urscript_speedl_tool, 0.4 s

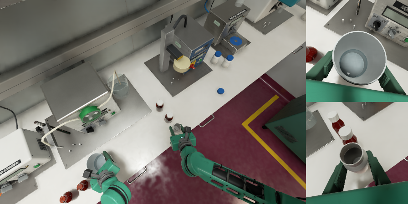R 122 744 169, -16 64 75, 98 -1 22, 45. L -259 712 -2, -57 68 46, 63 0 78, 81. Base. Camera 822, 0 92 39, 100 0 0

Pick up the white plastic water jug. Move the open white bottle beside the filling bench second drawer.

speedl(in_tool([-0.038, -0.218, -0.013, 0.53, 0.00, -0.45]), a=5) # right
rq_move(170) # right
speedl(in_tool([0.000, 0.000, -0.001, 0.00, 0.00, 0.00]), a=5) # left
rq_move(83) # left
set_base([0.000, 0.000, 0.000])
